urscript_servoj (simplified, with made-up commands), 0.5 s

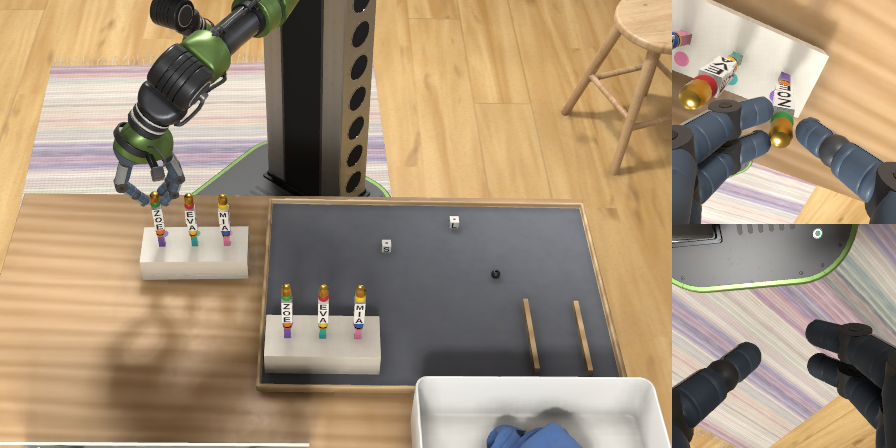R joints -21 -12 37 14 -63 10, 73 -199 641, 0 -1 -100, 100 0 0, 27, tips 0 -23 145, 12 22 147, -12 22 147. L joints 11 20 73 28 -66 132, 639 279 986, -2 1 -100, 85 -53 -2, 14, tips 0 16 145, 12 -15 147, -12 -15 146. Torso joints 819. Base. Camera 1330 1181 2102, -54 -42 -73, -63 78 2
right: servoj([-0.3580, -0.2102, 0.6388, 0.2469, -1.1056, 0.1671])
right: rq_move(200)
right: set_thumb([0.000, -0.023, 0.145])
right: set_index([0.012, 0.022, 0.147])
right: set_middle([-0.012, 0.022, 0.147])
left: servoj([0.1850, 0.3570, 1.2772, 0.4872, -1.1477, 2.3090])
left: rq_move(227)
left: set_thumb([0.000, 0.016, 0.145])
left: set_index([0.012, -0.015, 0.147])
left: set_middle([-0.012, -0.015, 0.146])
set_torso([0.819])
set_base([0.000, 0.000, 0.0000])

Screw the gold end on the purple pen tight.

right: servoj([-0.3590, -0.2095, 0.6384, 0.2474, -1.1060, 0.1678])
right: set_thumb([0.000, -0.023, 0.146])
right: set_index([0.012, 0.021, 0.147])
right: set_middle([-0.012, 0.021, 0.147])
left: servoj([0.1496, 0.3187, 1.3320, 0.2811, -1.0151, 2.6944])
left: rq_move(252)
left: set_thumb([0.000, 0.009, 0.145])
left: set_index([0.012, -0.008, 0.147])
left: set_middle([-0.012, -0.008, 0.147])
set_base([0.000, 0.000, 0.0001])
